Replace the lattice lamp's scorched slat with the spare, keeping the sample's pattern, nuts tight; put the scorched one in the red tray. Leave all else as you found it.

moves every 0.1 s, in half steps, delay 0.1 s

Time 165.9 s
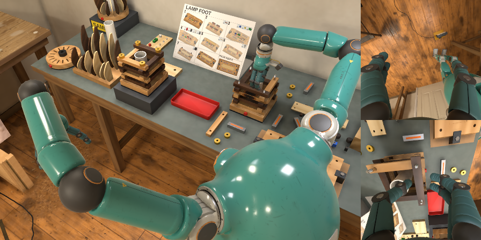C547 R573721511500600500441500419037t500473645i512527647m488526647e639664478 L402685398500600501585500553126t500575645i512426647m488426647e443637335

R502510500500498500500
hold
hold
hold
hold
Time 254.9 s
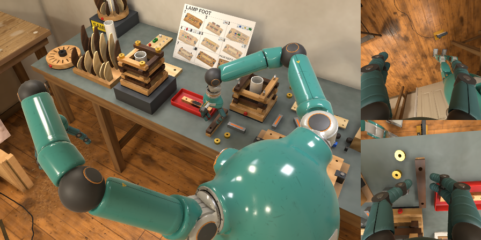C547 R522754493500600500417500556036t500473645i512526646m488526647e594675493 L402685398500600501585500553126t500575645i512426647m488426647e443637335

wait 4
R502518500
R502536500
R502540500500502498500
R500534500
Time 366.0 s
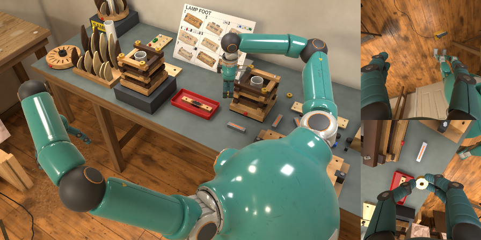C547 R538718498500600499497499400016t500483645i512515646m488518647e611670491 L402685398500600501585500553126t500575645i512426647m488426647e443637335

R541500579502402500500e523508497
R541502577502404500500e519504496
R538506571500414500500e512508497
R529512558500434500500e506510501
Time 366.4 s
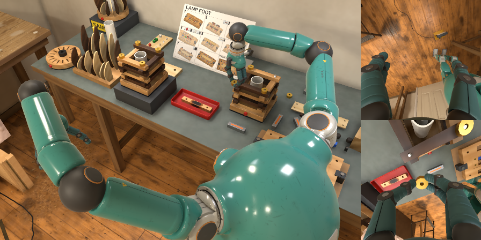C547 R547719515500600500563500422016t500483645i512515646m488518647e616673491 L402685398500600501585500553126t500575645i512426647m488426647e443637335

R518518536500462500500
R508518515500484500500t500517493i500488496m500483494
R502508504t500513495i500492497m500486495
hold
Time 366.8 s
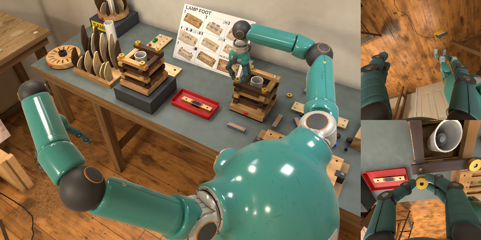C547 R551722522500600499580500440016t500483645i512515646m488518647e617675491 L402685398500600501585500553126t500575645i512426647m488426647e443637336

hold
hold
hold
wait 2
R509506513
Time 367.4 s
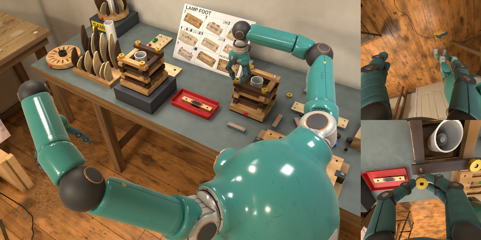C547 R551722522500600500580500440017t500483645i512515646m488518647e617675491 L402685398500600501585500553126t500575645i512426647m488426647e443637335

R517512524
R516516520
R507514509
R500514502
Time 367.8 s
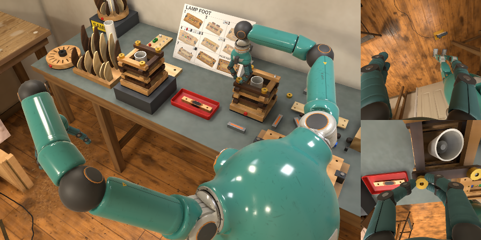C547 R553725526500600500580500440017t500483645i512515646m488518647e618676491 L402685398500600501585500553126t500575645i512426647m488426647e443637335

R500514500502502500500
R500510498502518500500
R498506498500542500500t500515494i500490497m500485495
R498506500498574500500t500517493i500489496m500484494
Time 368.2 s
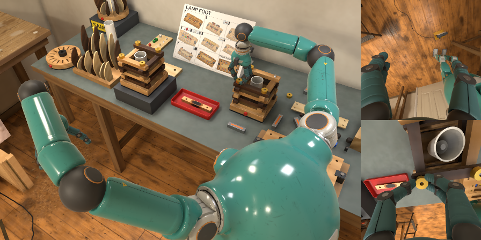C547 R554726526500600501574501433017t500483645i512515646m488517647e619677491 L402685398500600501585500553126t500575645i512426647m488426647e443637335

R500506500500602500500t500519492i500488496m500482493e500494500
R500506498500614500500
R498506498500616500500
R498506500500616500500
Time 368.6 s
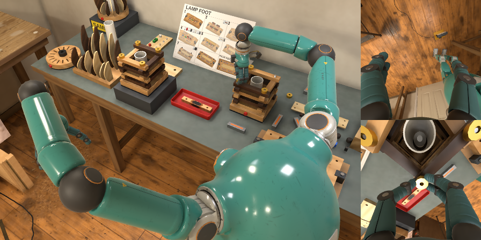C547 R554726526500600500509500400016t500483645i512515646m488517646e619676491 L402685398500600501585500553126t500575645i512426647m488426647e443638336

R498506500500618498500e498494498
R498506500500618498500
R498506500502618500500
R498506500502618500500
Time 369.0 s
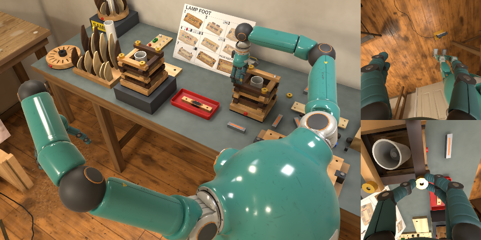C547 R554726525500600500430500428016t500483645i512515646m488517646e619675490 L402685398500600501585500553126t500575645i512426647m488426647e443637335

R498506502500618500500e500494500
R498506502500618500500
R498506502500618500500
R498506502500618500500
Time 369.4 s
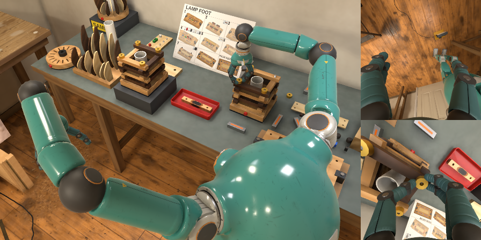C547 R554726525500600500400500507016t500483645i512515646m488517646e619674490 L402685397500600501585500553126t500575645i512426647m488426647e443638336

R498506502500618498500e498492498
R500506502500618498500
R500506502502618498500
R500506502502618500500
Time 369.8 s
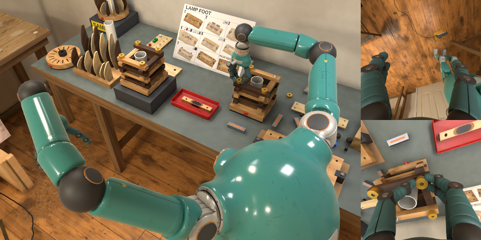C547 R553726525500600500441500581016t500483645i512515646m488517646e619673490 L402685398500600501585500553126t500575645i512426647m488426647e443637335

R500506502500618500500e500492498
R500506502500618500500
R502506502500618498500
R502506502500618498500
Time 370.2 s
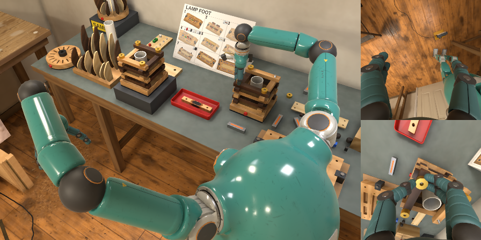C547 R553726525500600501523499597016t500483645i512515646m488517646e619672490 L402685398500600501585500553126t500575645i512426647m488426647e443637336

R502506502500618500500e500492498
R502506500500618500500
R502506500500618500500
R502506500500618498500
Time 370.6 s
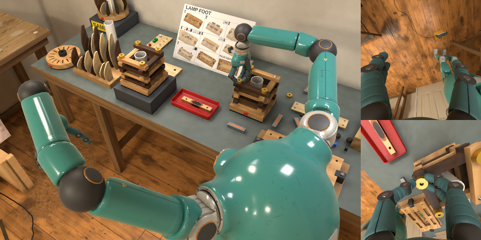C547 R553727526500600501589500546016t500483645i512515646m488517646e619670489 L402685398500600501585500553126t500575645i512426647m488426647e443638335

R502506500500610498500e498492498
R500506500500570500500
hold
R500506498
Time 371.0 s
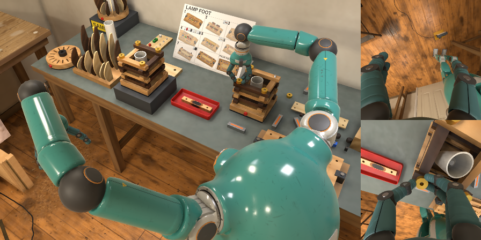C547 R553727526500600501599500484016t500483645i512515646m488517646e618669489 L402685398500600501585500553126t500575645i512426647m488426647e443637335

hold
Rt500514494i500491497m500486495
R500506498498502500500t500505498i500497499m500495499
R500506498498504500500t500499500i500501500m500501500
R498506498500498500500t500498500i500502500m500502500
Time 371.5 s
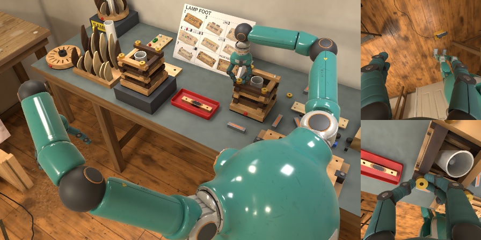C547 R553727526500600500599500483018t500482645i512515646m488518647e619669489 L402685398500600501585500553126t500575645i512426647m488426647e443637335

R498504498500484498500t500497500i500503500m500503500
R500500498500446500500t500496500i500504500m500504500
R500498498498408500500t500496500i500506500
R500498498498392500500i500505500
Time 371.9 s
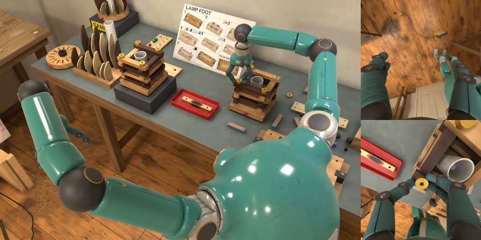C547 R553727525500600500599500510026t500478645i512519646m488522647e619670489 L402685398500600501585500553126t500575645i512426647m488426647e443637335

R500500500500388500500i500503500e500502500
R500500500500388500500
R500498500500388500500
R502502498498388500500
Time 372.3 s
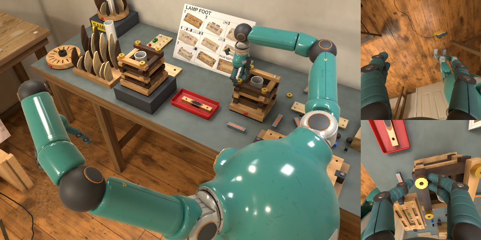C547 R553726525500600501559499580030t500476645i512523646m488523647e619671489 L402685398500600501585500553126t500575645i512426647m488426647e443637335

R502500498498388500500e502502500
R502500500498388500500
R500500500498388502500
R502500500498388502500
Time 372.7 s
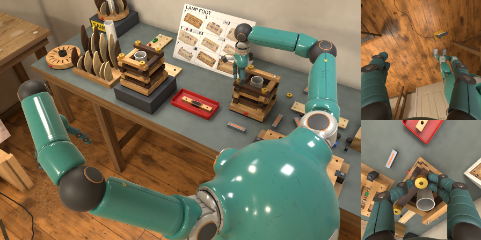C547 R554726525500600500480500598030t500476645i512523646m488523647e619672490 L402685398500600501585500553126t500575645i512426647m488426647e443637335

R502500502500388500500e502502500
R502500502500388500500
R500500500500388500500
R500500502500388500500
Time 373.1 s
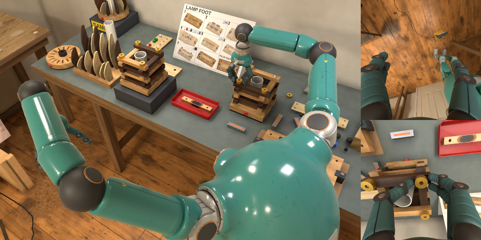C547 R554726525500600500414500551030t500476645i512523646m488523647e619673490 L402685398500600501585500553126t500575645i512426647m488426647e443638336

R500500502498388500500e498502500
R500500502498388500500
R500500500500388500500
R500502500500388500500
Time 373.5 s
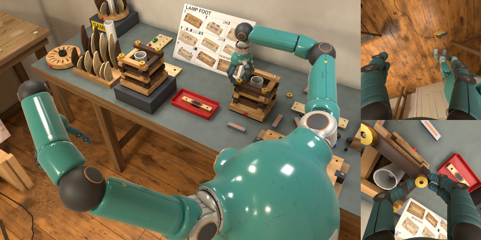C547 R554726526500600500404500470030t500476645i512523646m488523647e619674490 L402685398500600501585500553126t500575645i512426647m488426647e443637335

R498500502500386500500e498502502
R498500502498388500500
R498500500498388500500
R500500500500388500500
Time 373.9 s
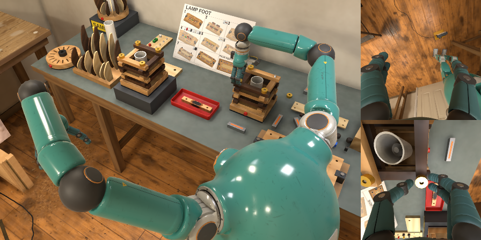C547 R554726526500600500458500409030t500476645i512523646m488523647e619676490 L402685398500600501585500553126t500575645i512426647m488426647e443637336

R500502500500388500500e500502500
R498502500498388500500
R496502500498394502500t500504500i500496500m500496500
R498504500500428500500t500511500i500489500m500488500
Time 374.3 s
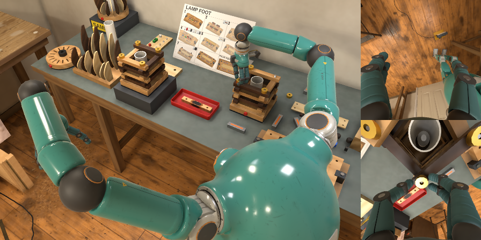C547 R553726526500600500539500408030t500476645i512523646m488523647e619677491 L402685398500600501585500553126t500575645i512426647m488426647e443637335

R500500500500466500500t500511500i500489500
R502500500500492500500t500502499i500499499m500498499
R502500500500510500500t500508496i500495497m500494496
R502502502500550500500t500515492i500490495m500489494e502492498
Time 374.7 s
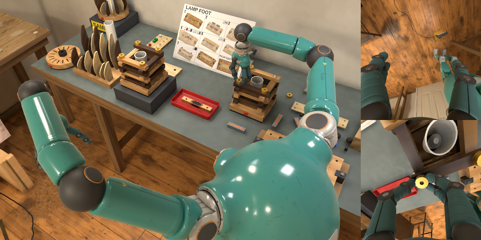C547 R553727526500600500559500419020t500481646i512518647m488518647e618678491 L402685398500600501585500553126t500575645i512426647m488426647e443637335

R502500502500590500500t500518491i500487495m500486494
R502498500502610500500t500518492m500486495
R502498500502612500500t500517493i500487496
R502498498500614500500t500514494i500489496m500488496e500492498
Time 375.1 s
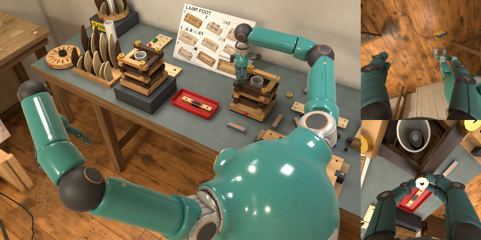C547 R553727526500600500498500400016t500483644i512517646m488516646e619677491 L402685398500600501585500553126t500575645i512426647m488426647e443637335

R502498498500614500500t500511496i500492497m500491497
R500498498500614498500
R500498498500614498500
R500498498502614500500e502490498
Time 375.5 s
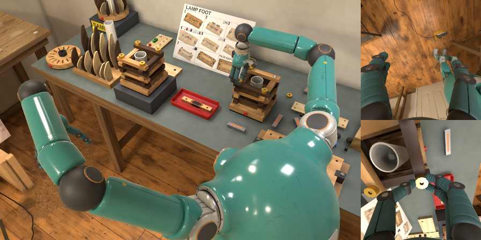C547 R554727526500600500423500436017t500483645i512516646m488516646e619676490 L402685398500600501585500553126t500575645i512426647m488426647e443637335

R500498498502614500500
R500498498500614500500
R498498498500612500500
R498500498500614500500e500490498
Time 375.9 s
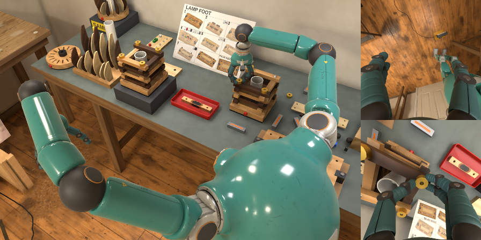C547 R554727526500600500401500515017t500483645i512516646m488516646e619675490 L402685398500600501585500553126t500575645i512426647m488426647e443637335

R498498498502614500500
R498498500502614500500t500514494i500491497m500490497
R498500500500614500500t500512495i500492498m500492497
R498498500500614500500t500514494m500491497e496492500
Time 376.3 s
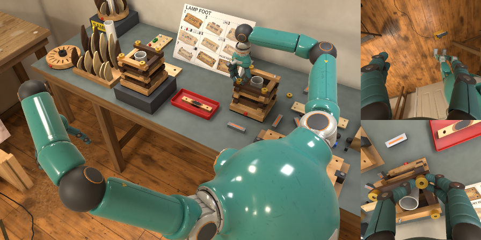C547 R554727525500600500445500584017t500482645i512516645m488516646e620673490 L402685398500600501585500553126t500575645i512426647m488426647e443637335

R496498500500614500500t500515494i500490497m500490497
R498500502502614500500t500513495i500492497m500492497
R498500502502614500500t500514494i500491497m500490497
R498500502500614498500t500516493i500490496m500489496e494490499
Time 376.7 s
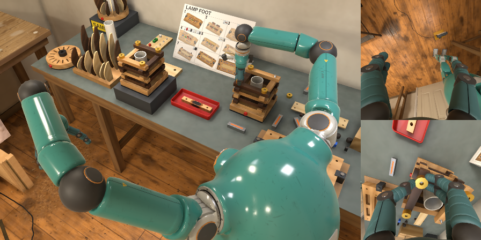C547 R554727525500600500527500596017t500482645i512516646m488516646e619672490 L402685398500600501585500553126t500575645i512426647m488426647e443637335

R498500502500614500500t500518492i500488496m500487495
R498498504500614500500
R500498504500614500500
R500500504502614498500e498490498
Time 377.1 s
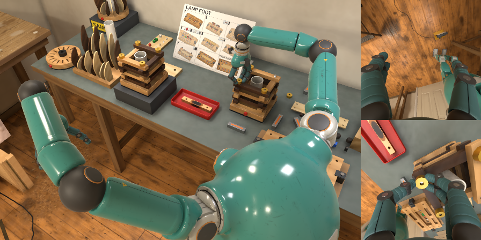C547 R553727525500600500590500544016t500483645i512516646m488516646e619671489 L402685398500600501585500553126t500575645i512426647m488426647e443637335

R500500504502606498500t500513495i500491497m500490497
R500498502500568500500t500504498i500497499m500497499
R502498502500528500500t500499500i500501500m500501500
Rt500498500i500502500m500502500
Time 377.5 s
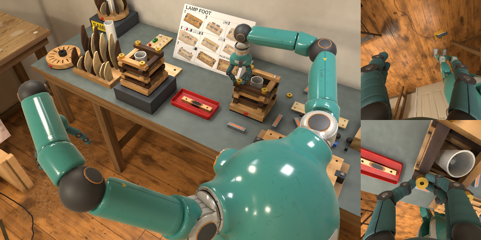C547 R553727525500600500599500484018t500482645i512517646m488517647e618670489 L402685398500600501585500553126t500575645i512426647m488426647e443637336

R500500500500502500500t500497500i500503500m500503500
Rt500496500i500504500m500503500
Rt500497500
R502500500500498500500t500499500
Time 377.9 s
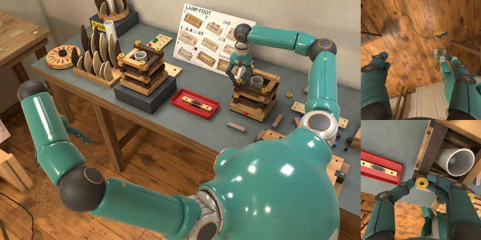C547 R553727525500600500598500482025t500478645i512520646m488520647e618670489 L402685398500600501585500553126t500575645i512426647m488426647e443637335

R500500500500494500500t500499500m500502500
R500498500500482500500i500501500
R500498500500446500500t500499500i500501500
R500498500500408500500t500499500i500501500m500501500
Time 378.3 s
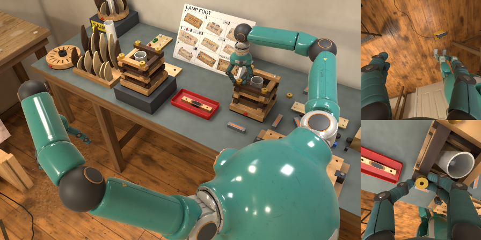C547 R553727526500600500600500493028t500477645i512522646m488522647e618670489 L402685398500600501585500553126t500575645i512426647m488426647e443637336

R500498498500390500500e502504500
R500500498498388500500
R500498498498390500500
R500500498500388500500e502502500
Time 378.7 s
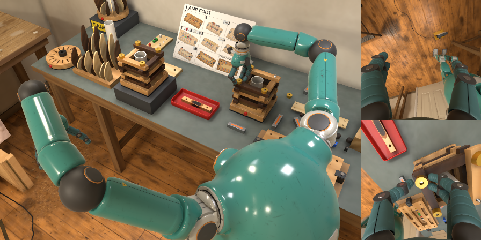C547 R553726525500600500575500567029t500476645i512523646m488523647e619671490 L402685398500600501585500553126t500575645i512426647m488426647e443637335

R502500500500388502500
R502498500498388502500
R502500500498388500500
R500500500500388500500e500502500
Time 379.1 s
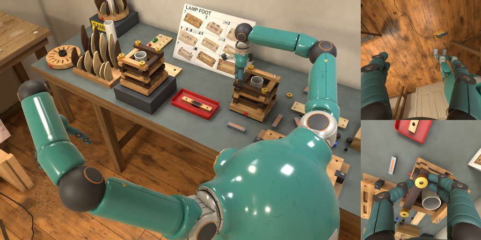C547 R554726525500600500501500600029t500476645i512523646m488523647e619672490 L402685398500600501585500553126t500575645i512426647m488426647e443637336

R500500500500388500500
R502500500500388500500
R502502500498386500500
R502498502498386500500e500500500
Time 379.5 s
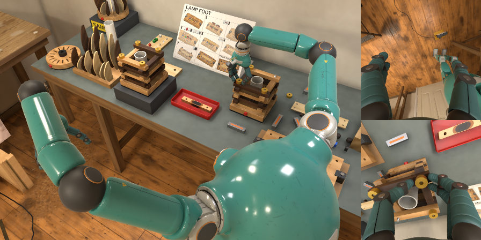C547 R554726525500600500426500568029t500476645i512523646m488523647e619673490 L402685398500600501585500553126t500575645i512426647m488426647e443637335

R500500502500388500500
R500500502500388502500
R500500500498388500500
R500500502498388500500e498502502
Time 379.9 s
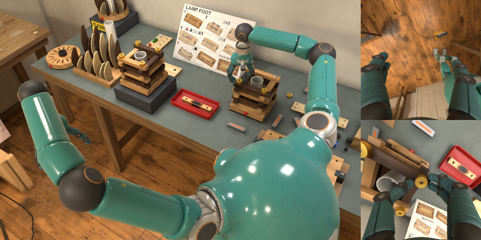C547 R554726526500600500400500490029t500476645i512523646m488523647e619674490 L402685398500600501585500553126t500575645i512426647m488426647e443637336

R500500502500388500500
R500498502500390500500
R498498500500388500500
R498500500500388500500e498502500
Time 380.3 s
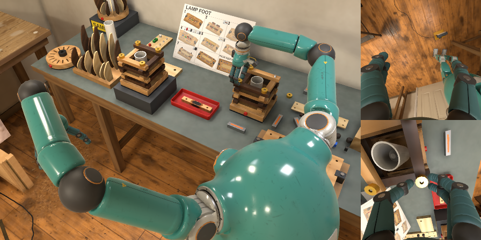C547 R554726526500600500440500420029t500476645i512523646m488523647e619675491 L402685398500600501585500553126t500575645i512426647m488426647e443638335

R498502500498388500500
R498502500498388500500
R498506500498388500500
R498502500500394502500t500503501i500496500m500495500e502500500
